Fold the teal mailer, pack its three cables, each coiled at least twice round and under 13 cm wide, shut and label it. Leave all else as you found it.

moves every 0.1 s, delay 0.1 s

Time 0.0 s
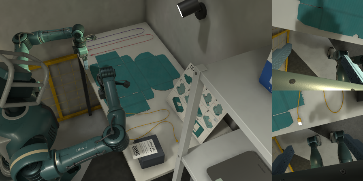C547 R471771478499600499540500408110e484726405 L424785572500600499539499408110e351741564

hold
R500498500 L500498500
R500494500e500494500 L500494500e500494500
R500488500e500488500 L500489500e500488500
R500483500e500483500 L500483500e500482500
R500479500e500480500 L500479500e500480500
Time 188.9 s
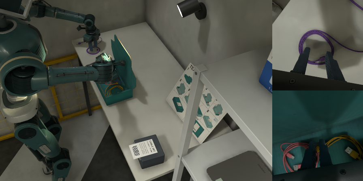C547 R477806553535592516536502407009e465715481 L429805632501600500565499576034e357730629

L499492500500554501500
L499497500500556501500
L500500500500556500500
L500500499500555500505e501494502
L499500499500555501500
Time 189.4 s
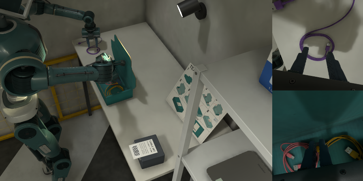C547 R477806553535592516536502407009e465715481 L429802631500600500599500485044e357727630

L500500500500555501503
L499501500500556501500
L499500499500556500503
L499499499500555500500
L499500500500556500503e501495502
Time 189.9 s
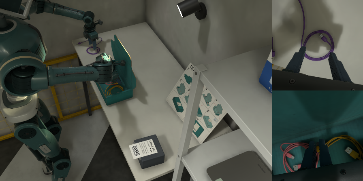C547 R476806553535592516536502407009e465715481 L429802631500600500538500407051e357725631

L499500500500556501500
L500500500500555501500
L499500499500555501500
L499500499500555500505
L499500499500556500500e501494502
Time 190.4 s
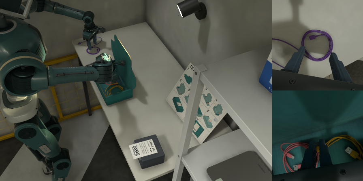C547 R476806553535592516536502407009e465715481 L428802631499600500439499421058e358723632

L499500500500555500503
L500500500500555500500
L500500499500556501503
L499500499501556501500
L499500500501555500503
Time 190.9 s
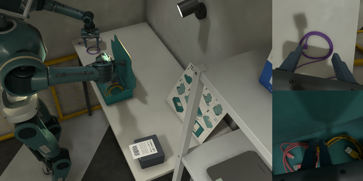C547 R476806553535592516536502407009e465715481 L428802630499600500401499513065e358721632

L499500500500555500500
L499500500500552501500e501493502
L500500500500532501500
L500499500500511500500
L500500500500502500500
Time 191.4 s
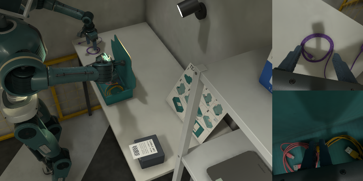C547 R477806553535592516536502407009e465715481 L428802630500600500440499580068e358719633

hold
hold
R496499492502505501500 L501502501500509500487
R492497485504511502500 L503505501500519500474
R492497484506515503500e505499485 L504506501500523500500
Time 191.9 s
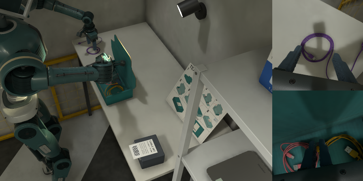C547 R475805551535592516531505405009e466715477 L428802631500600500449500586062e359720633

R494498487507518503500 L504505502500523500471
R496498490509522504500 L504505502500523500500
R496499492510525505500 L504506502500521500500
R497499493510526504500e500509489 L502510501500514500500
R497500494510527504500e499509492 L500514500500505500503
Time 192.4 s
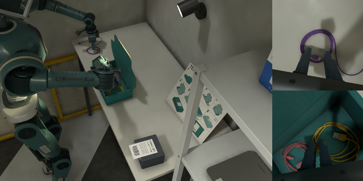C547 R472804545535592516491521403009e468719470 L430806631500600500487500599029e362722632

R497500495510527505500e499509491 L500513500
R499500495509526505500 L500508501500498500511
R499500496509526506500 L500504500500490500500
R499501497508526506500 L500501500500481500508
R500502498508527506500 L499501500500477500500
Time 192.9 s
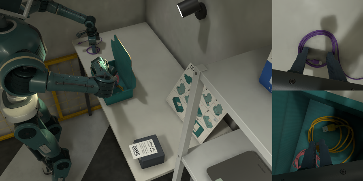C547 R471804542534593515444533424009e466725466 L430810631500600500479500598044e363723631

R500502498508527506500e491525489 L499501501500474500500
R500501498508526506500e485536486 L500500500500463500500
R500502497508527506500e481538487 L500500500500451500500
R500502498508527506500e478537490 L500500500500445499500
R500502498508525506500e472540493 L500500500500444499500
